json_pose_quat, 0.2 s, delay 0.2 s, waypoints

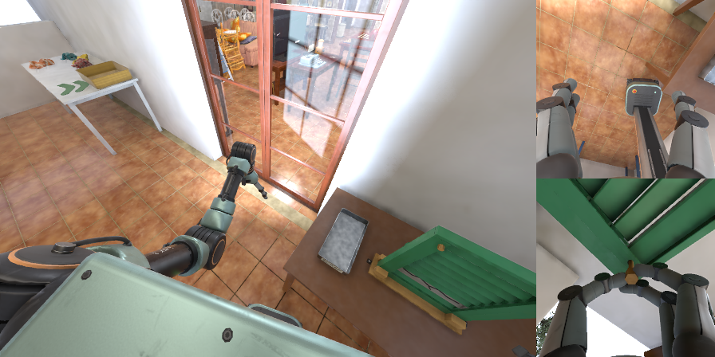R 363 -704 387, 93 -37 0, 29 74 61, 0, tips 0 -6 130, 12 17 131, -12 -2 129. L 545 236 332, 0 0 -100, 0 -100 0, 126, tips 0 75 145, 12 -74 147, -12 -74 147. Base. Head 17 50. Camera 127 20 980, 61 19 -77, 29 -96 0
{"right": {"position": [0.363, -0.704, 0.387], "rotation": [0.699, 0.348, 0.617, 0.098], "gripper": 0.000, "thumb": [0.000, -0.006, 0.130], "index": [0.012, 0.017, 0.131], "middle": [-0.012, -0.002, 0.129]}, "left": {"position": [0.545, 0.236, 0.332], "rotation": [0.001, -1.000, 0.000, 0.001], "gripper": 0.126, "thumb": [0.000, 0.075, 0.145], "index": [0.012, -0.074, 0.147], "middle": [-0.012, -0.074, 0.147]}, "base": [0.000, 0.000, 0.000], "head": [0.297, 0.871]}

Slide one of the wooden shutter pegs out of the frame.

{"right": {"position": [0.363, -0.703, 0.389], "rotation": [0.704, 0.290, 0.647, 0.036], "thumb": [0.000, 0.000, 0.126], "index": [0.012, 0.008, 0.127], "middle": [-0.012, -0.005, 0.128]}}
